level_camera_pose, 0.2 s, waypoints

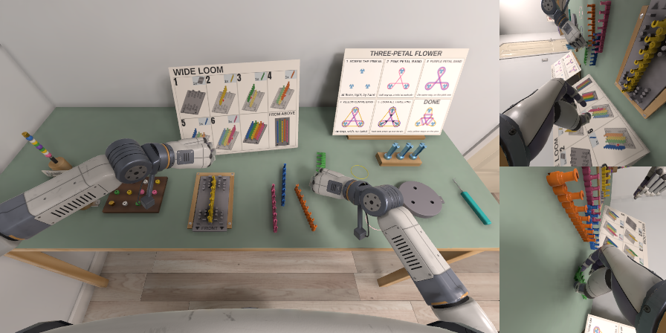R 237 620 405, 15 70 70, -98 0 20, 14, tips 15 27 125, 15 68 126, 6 43 74, -10 40 66, -21 38 59. L -131 490 422, 7 61 79, -100 0 9, 6, tips 15 -32 124, 15 -62 126, 6 -44 74, -10 -40 66, -21 -40 59. Base. Head 0 53. Camera 633, 0 80 61, 100 0 0
R559655351515570570402500520014t500500500i500500500m500500500r500500500l500500500 L467623356507561579400500509006t500500500i500500500m500500500r500500500l500500500 B500500500 E500500

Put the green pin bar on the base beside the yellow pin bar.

R559655351515570569402501520000t501505500i501492500l500500499
